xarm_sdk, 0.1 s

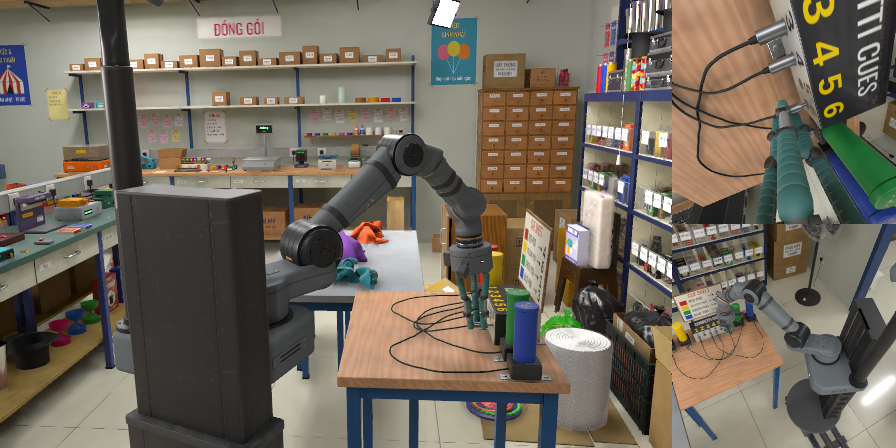R 574 -301 52, 4 -10 -99, 69 -72 10, 20. Base. Camera -798 -632 591, 87 46 -20, 46 -89 -2
arm.set_servo_cartesian([574.4, -301.0, 51.8, 174.3, 2.6, 43.7])
arm.set_gripper_position(134)
base.move(0.0, 0.0, 0.0)

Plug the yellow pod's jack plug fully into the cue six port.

arm.set_servo_cartesian([580.4, -327.1, 52.1, 172.2, 3.0, 43.5])
arm.set_gripper_position(59)
base.move(0.1, -0.1, 0.0)
